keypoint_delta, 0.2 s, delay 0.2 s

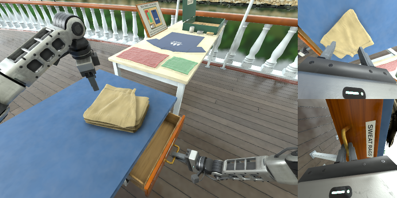R 133 660 293, -78 41 47, -35 -91 21, 10. L -223 296 433, 0 99 14, -40 -13 91, 70. Base. Head -5 42. Camera 1347, 0 67 74, 100 0 0

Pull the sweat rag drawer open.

R546500469496490502503508498 L500499499500501500500501500 B500500500
